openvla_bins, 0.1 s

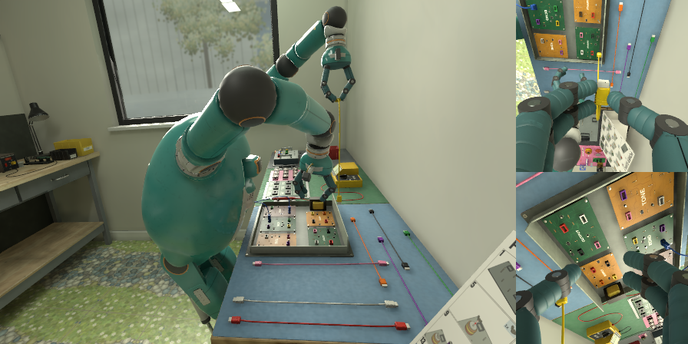R 164 67 839, 4 80 60, -89 -24 38, 42, tips 0 -30 146, 12 29 147, -12 29 147. L 250 -238 884, 6 100 6, 99 -5 -13, 9, tips 0 14 145, 12 -13 147, -12 -13 147. Base. Camera 501, -8 -96 -28

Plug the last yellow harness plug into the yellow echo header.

131 126 135 128 128 128 85 128 128 128 128 128 128 128 128 128 119 125 138 132 127 128 0 128 128 128 128 128 128 128 128 128 128 128 128
